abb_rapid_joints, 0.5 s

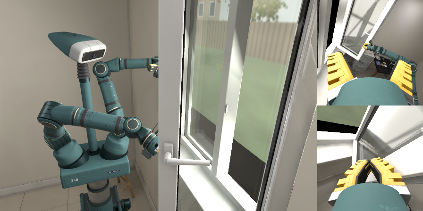R joints -20 49 37 79 89 -28 14, 625 269 1318, 68 59 -44, 70 -33 63, 0. L joints 49 -47 -25 113 61 87 112, 151 396 1528, 98 -21 -7, -17 -92 36, 87. Torso joints 192. Camera 1244 -7 1807, -87 31 -38, 33 94 0
T_ROB_R: MoveAbsJ [-20.1,48.7,36.6,79.2,88.6,-27.5,14.0], vmax, fine, tool0;
T_ROB_R: g_MoveTo 0.0;
T_ROB_L: MoveAbsJ [49.2,-47.3,-25.2,113.3,61.0,87.0,111.8], vmax, fine, tool0;
T_ROB_L: g_MoveTo 87.0;
Set_torso [192.3];

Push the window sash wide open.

T_ROB_R: MoveAbsJ [-10.6,53.5,45.3,71.7,103.5,-25.9,-13.4], vmax, fine, tool0;
T_ROB_R: g_MoveTo 0.1;
